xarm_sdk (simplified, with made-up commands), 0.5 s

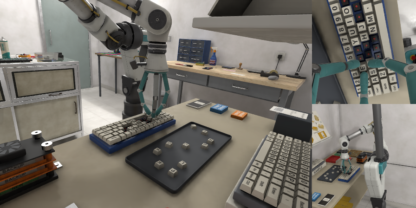R 413 -300 58, 0 0 -100, -69 72 0, 18, tips 0 -16 200, 13 7 199, -13 8 200. Base. Camera 801 -766 300, -60 73 -33, 76 65 7
arm.set_servo_cartesian([413.1, -300.5, 58.3, 179.9, 0.2, -136.2])
arm.set_gripper_position(85)
arm.move_thumb(0.0, -15.6, 199.5)
arm.move_index(13.3, 7.5, 199.2)
arm.move_middle(-12.6, 7.5, 199.6)
base.move(0.0, 0.0, 0.0)

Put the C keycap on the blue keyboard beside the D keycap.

arm.set_servo_cartesian([524.0, -321.3, 54.4, 180.2, 0.0, -138.0])
arm.set_gripper_position(121)
arm.move_thumb(0.0, -18.6, 199.6)
arm.move_index(16.3, 9.2, 199.3)
arm.move_middle(-15.9, 9.3, 199.9)
